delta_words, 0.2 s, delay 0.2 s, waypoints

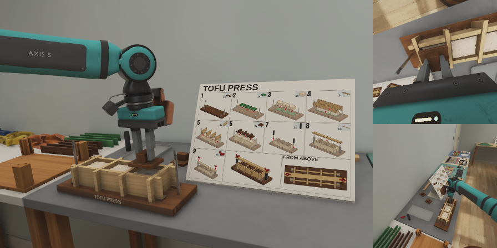R -120 218 660, 0 100 0, -89 0 45, 25. Base. Camera 1185, -2 22 98, 100 7 0

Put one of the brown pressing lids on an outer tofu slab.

R down 4 tipaway 0 close 8 B500500500
